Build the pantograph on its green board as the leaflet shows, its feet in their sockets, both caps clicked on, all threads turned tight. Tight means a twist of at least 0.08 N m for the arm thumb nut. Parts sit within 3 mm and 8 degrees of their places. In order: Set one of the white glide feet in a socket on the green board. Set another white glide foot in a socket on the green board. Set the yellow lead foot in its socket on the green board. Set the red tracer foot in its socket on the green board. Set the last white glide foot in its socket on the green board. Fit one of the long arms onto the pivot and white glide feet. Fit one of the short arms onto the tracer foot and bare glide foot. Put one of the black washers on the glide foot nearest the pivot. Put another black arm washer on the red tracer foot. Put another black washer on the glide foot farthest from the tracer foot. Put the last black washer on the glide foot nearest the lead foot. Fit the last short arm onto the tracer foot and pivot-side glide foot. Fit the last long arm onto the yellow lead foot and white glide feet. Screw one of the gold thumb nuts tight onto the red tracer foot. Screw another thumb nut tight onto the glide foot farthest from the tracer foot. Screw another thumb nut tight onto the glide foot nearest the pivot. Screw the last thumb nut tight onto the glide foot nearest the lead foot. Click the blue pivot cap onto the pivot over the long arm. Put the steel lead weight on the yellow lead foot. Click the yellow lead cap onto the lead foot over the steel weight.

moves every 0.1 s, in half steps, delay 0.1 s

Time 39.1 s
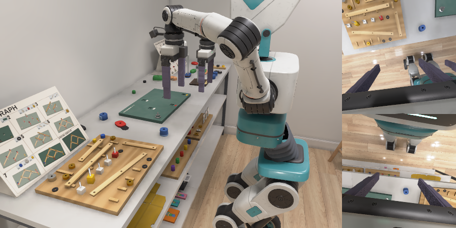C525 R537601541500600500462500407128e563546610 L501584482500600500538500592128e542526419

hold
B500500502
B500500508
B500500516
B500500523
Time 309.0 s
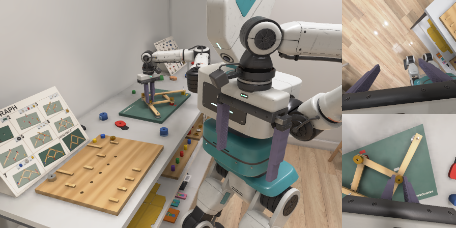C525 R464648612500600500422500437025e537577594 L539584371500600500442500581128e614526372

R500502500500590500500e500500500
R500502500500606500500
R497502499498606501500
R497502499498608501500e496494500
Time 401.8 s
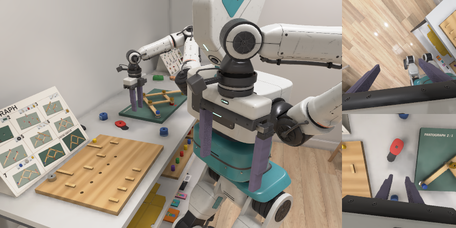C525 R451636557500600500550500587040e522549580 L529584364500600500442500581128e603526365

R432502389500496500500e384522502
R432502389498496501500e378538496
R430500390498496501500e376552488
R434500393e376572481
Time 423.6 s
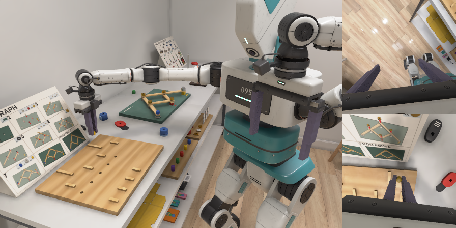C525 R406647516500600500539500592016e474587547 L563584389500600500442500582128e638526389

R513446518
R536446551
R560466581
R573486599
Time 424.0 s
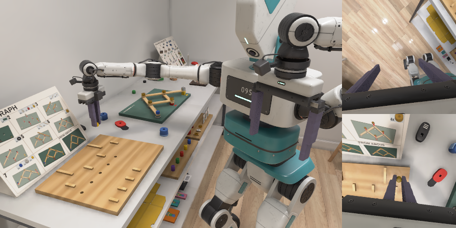C525 R411638523499600501539500592016e475584555 L563584388500600500442500582128e638526389

R577498603
R579502602
R579502602
R578504605
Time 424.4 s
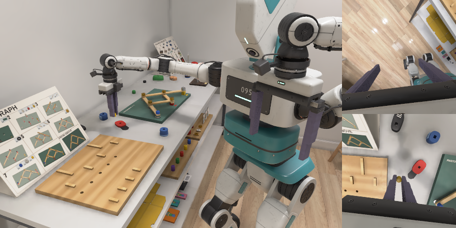C525 R428637546499600500539500592016e488585582 L563584389500600500442500582128e638526389

R577504603
R577502603
R577502603e596488563
R577502603e599492552
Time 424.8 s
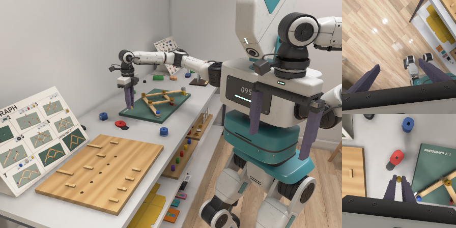C525 R445637568499600500539500592016e508582601 L563584389500600500442500582128e638526389

R575504602e600490542
R575504602e599488533
R576502601e597496525
R576500601e595498517
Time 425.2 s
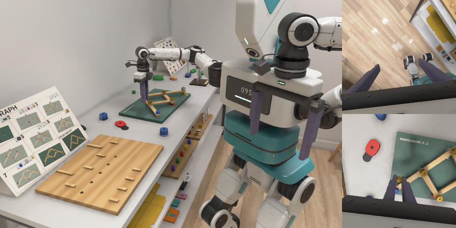C525 R462638591499600500539500592016e531580611 L563584389500600500442500582128e638526389

R575502602e588496509
R576502604e583496503
R576502604e578500499
R575502602e567502496
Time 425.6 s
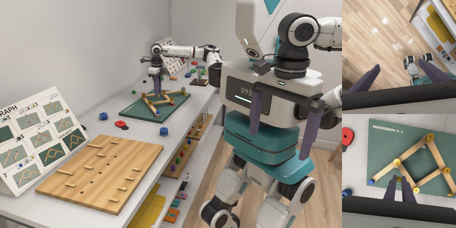C525 R478638614500600500539500592016e551580613 L563584389500600500442500582128e638526389

R575502602e559504494
R575502602e549502493
R575502602e543500491
R576502601e533498493
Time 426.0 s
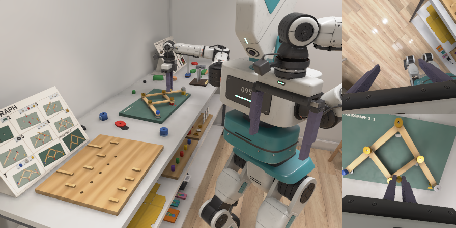C525 R495639636500600499539501592016e565580612 L563584389500600500442500582128e638526389

R576502601e519496496
R573502599e510496497
R565502590e502496499
R549502569e496496500
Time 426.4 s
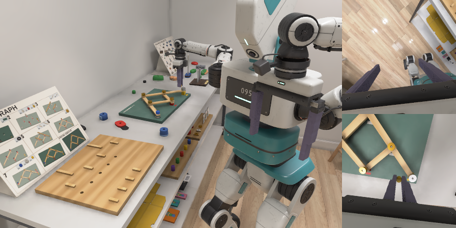C525 R512639658500600499539501592016e569580611 L563584389500600500442500582128e637527389

R530502545e494498501
R512500521e496500500
R503498505e500498500
R500500500e502500499
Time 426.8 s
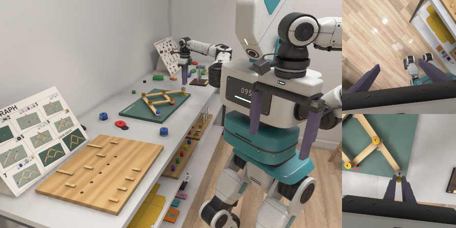C525 R518640666500600500539500592016e568580611 L563584389500600500442500582128e637527389

Re500500500
hold
hold
hold
R497502502
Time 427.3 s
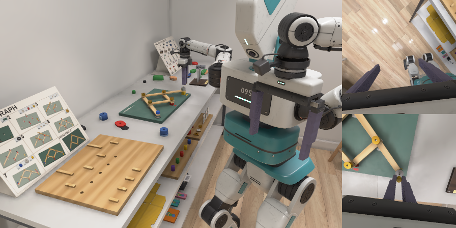C525 R518640666500600500539500592016e568580611 L563584389500600500442500582128e637527389

R492504502
R490506503
R491508505
R493508504
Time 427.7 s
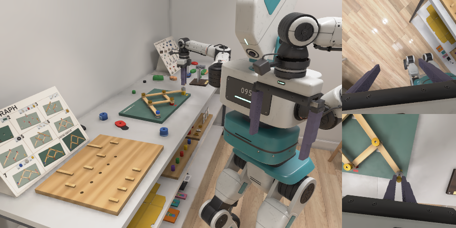C525 R516641667500600500539500592016e567580611 L563584389500600500442500582128e637526389

R495506503
R498506501
R500510500
R500512500
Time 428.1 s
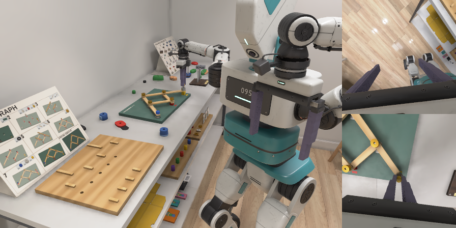C525 R515642667500600500539500592016e565581612 L563584389500600500442500582128e637526389

R500512500
R500510500
R500510500
R500512500
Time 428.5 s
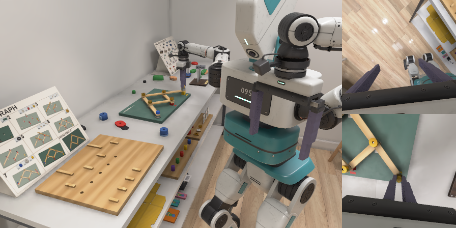C525 R515645667500600500539500592016e566582612 L563584389500600500442500582128e637526389

R500516500
R500520500
hold
R498502501
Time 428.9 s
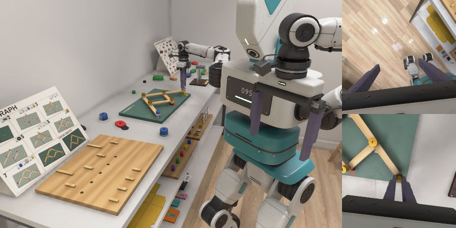C525 R515645667500600501539499592016e566582612 L563584388500600500442500582128e637526389

hold
hold
hold
hold
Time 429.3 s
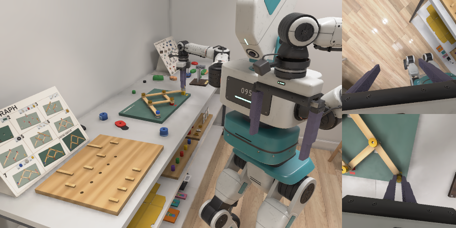C525 R515645667500600500539500592016e566582612 L563584389500600500442500582128e637527389

hold
R499502498500500500512
hold
hold
hold
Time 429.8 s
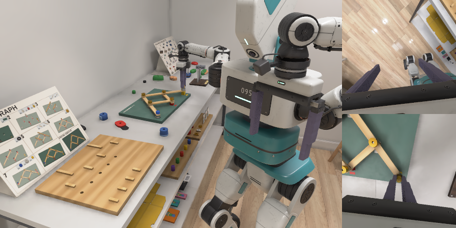C525 R515645667500600501539499592016e566582612 L563584389500600500442500582128e637526389

hold
hold
R500488500
R500470500
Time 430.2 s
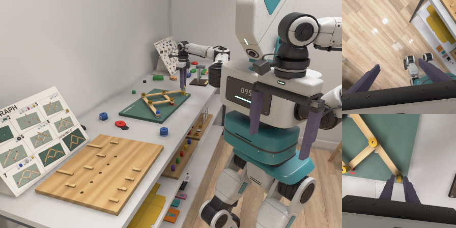C525 R515645667500600500539500592028e566582612 L563584389500600500442500582128e637527389

R500448500498500501540
R500428500498500501540
R500418500499500498521
R499416498
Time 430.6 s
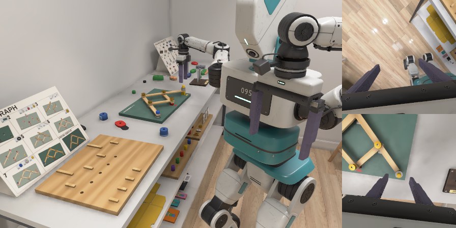C525 R515632667500600500539500592070e565576612 L563584389500600500442500582128e637526389

R500428500500500500500
R500450500
R500474500
R500490500
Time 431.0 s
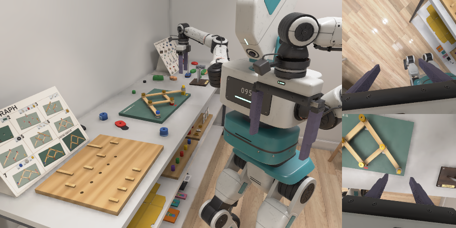C525 R515618667500600500539500592070e562568611 L563584389500600500442500582128e637526389

hold
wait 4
R501502502
hold
hold
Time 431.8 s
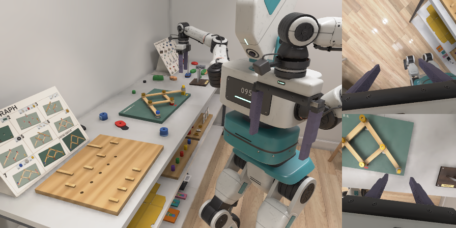C525 R515618667500600500539500592070e561567611 L563584389500600500442500582128e637526389

hold
hold
hold
hold
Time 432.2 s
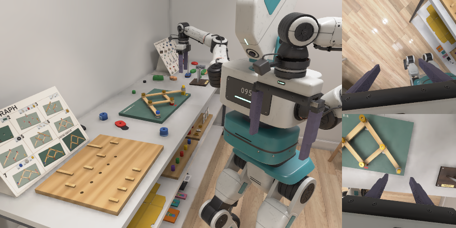C525 R515618667500600500539500592070e561567611 L563584389500600500442500582128e637526389

hold
hold
hold
hold
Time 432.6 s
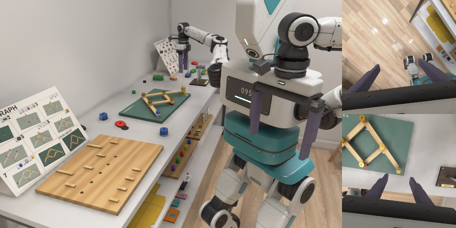C525 R515618667500600500539500592070e561567611 L563584389500600500442500582128e637526389

done
